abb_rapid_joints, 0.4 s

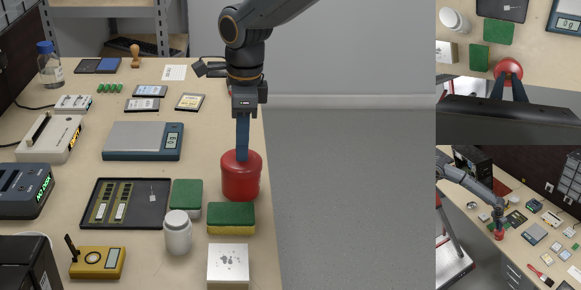R joints -42 35 95 0 50 -48, 518 417 105, 0 0 -100, 100 0 0, 19. Torso joints 592. Camera -253 445 639, 83 2 -56, 2 -100 -1
MoveAbsJ [-42.0,34.6,95.0,0.1,50.0,-48.3], vmax, fine, tool0;
g_MoveTo 19.3;
Set_torso [592.1];

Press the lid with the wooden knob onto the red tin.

MoveAbsJ [-42.0,35.9,95.3,0.1,48.4,-48.3], vmax, fine, tool0;
g_MoveTo 0.2;
